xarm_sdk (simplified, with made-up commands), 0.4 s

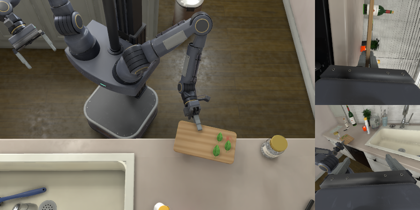R 346 -65 318, 24 87 -43, 92 -34 -17, 110. L 173 615 65, 72 70 1, 0 -1 100, 10. Camera 693 649 1296, -38 -19 -90, -52 86 4
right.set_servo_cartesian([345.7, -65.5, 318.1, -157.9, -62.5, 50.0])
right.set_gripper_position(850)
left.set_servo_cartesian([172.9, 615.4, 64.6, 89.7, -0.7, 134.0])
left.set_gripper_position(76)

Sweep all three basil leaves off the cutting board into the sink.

right.set_servo_cartesian([345.8, -65.5, 318.0, -157.8, -62.6, 49.9])
left.set_servo_cartesian([193.4, 586.1, 68.5, 89.5, -0.6, 127.2])
left.set_gripper_position(55)
